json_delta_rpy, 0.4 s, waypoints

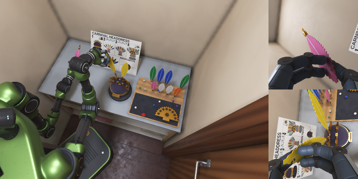R 597 103 1188, 56 -11 -82, -69 -60 -39, 0, tips 0 -24 146, 12 -16 121, -12 -16 120. L 484 370 1066, 66 24 71, 66 24 -71, 0, tips 0 22 146, 12 13 123, -12 14 121. Base. Camera 314 -428 2022, 29 30 -91, 73 -69 0

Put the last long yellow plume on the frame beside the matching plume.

{"right": {"position": {"x": 0.3, "y": -3.9, "z": -19.3}, "rotation": {"roll": 0.0, "pitch": -0.6, "yaw": 0.5}, "thumb": {"thumb_x": 0.0, "thumb_y": 11.4, "thumb_z": -3.2}, "index": {"index_x": 0.0, "index_y": -4.3, "index_z": -3.0}, "middle": {"middle_x": 0.0, "middle_y": -4.1, "middle_z": -2.6}}, "left": {"rotation": {"roll": 0.1, "pitch": 0.0, "yaw": 0.0}, "thumb": {"thumb_x": 0.0, "thumb_y": -13.4, "thumb_z": -4.5}, "index": {"index_x": 0.0, "index_y": 2.2, "index_z": -0.7}, "middle": {"middle_x": 0.0, "middle_y": 3.1, "middle_z": -1.1}}, "base": {"forward": 0.1, "left": 0.0, "turn_left": 0.0}}
